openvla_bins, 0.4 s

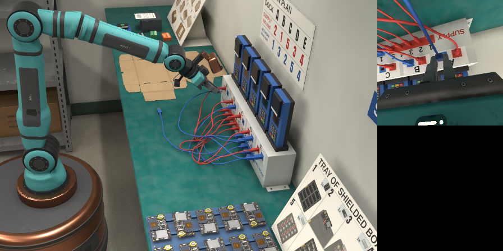R 106 -148 1913, 71 50 50, -17 -57 81, 14. Base. Camera 1098, 3 -82 -57

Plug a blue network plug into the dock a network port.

132 132 133 129 124 126 0 128 128 128
